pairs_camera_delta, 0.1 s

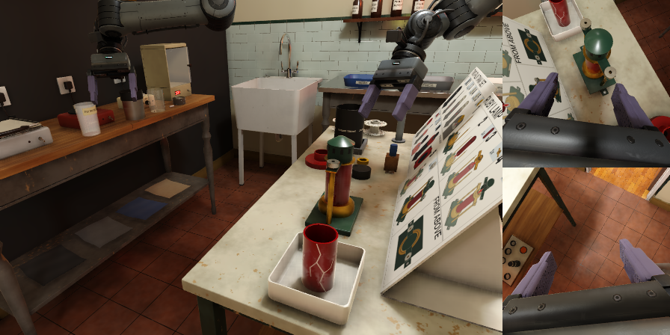R -381 -195 884, 15 97 -18, -98 12 -18, 94. L 288 -123 707, -45 89 -6, -50 -20 84, 80. Base. Camera 415, -4 -91 -40

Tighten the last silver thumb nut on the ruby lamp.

R: position x=+0 y=+0 z=+0 | L: position x=+23 y=+13 z=+3 rotation rx=-0.6 ry=-10.7 rz=+5.8 | base forward=+0 left=+0 turn_left=+0.0
